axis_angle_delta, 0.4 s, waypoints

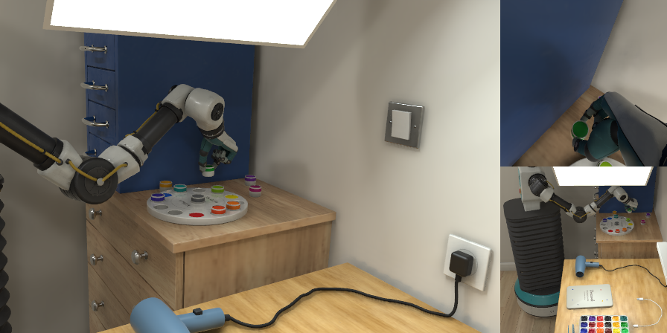R 656 -230 68, 1 37 -93, 100 -2 0, 15, tips 15 25 124, 16 67 125, 6 43 66, -9 40 59, -21 39 53. Base. Camera -275 -1099 377, 77 60 -23, 63 -78 5

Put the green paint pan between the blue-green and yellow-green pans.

position: -6.0 -2.5 -1.7; rotation: 0.41 0.77 0.49 0.5; gripper: 0.0; thumb: 0.1 1.4 -0.3; index: 0.2 -1.4 -0.4; middle: 0.0 0.0 -0.3; ring: -0.1 0.1 -0.2; little: 0.0 0.1 -0.2
base: 0.0 0.0 0.0
